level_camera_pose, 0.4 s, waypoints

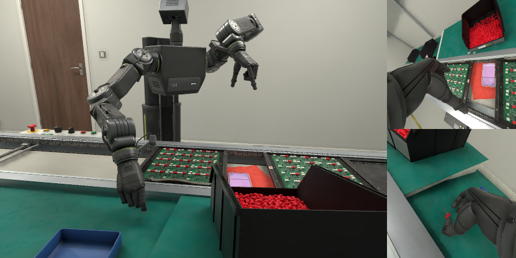R -120 349 531, 20 98 5, 26 0 -97, 17, tips 13 18 90, 14 58 92, 5 37 62, -9 34 56, -18 33 50. L 171 80 832, 0 100 0, -60 0 80, 61, tips 13 11 103, 13 -89 104, 5 -37 63, -8 -34 56, -18 -33 50. Camera 364, 0 27 96, 100 -1 0
R470587383520598505526500403017t500500500i500500500m500500500r500500500l500500500 L543520458500600500440500580061t500500500i500500500m500500500r500500500l500500500

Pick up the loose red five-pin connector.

R470590383520598505526500403011t501503500i500499500m501500500r501500500l501500500 L543520458500600500440500580060r500500499
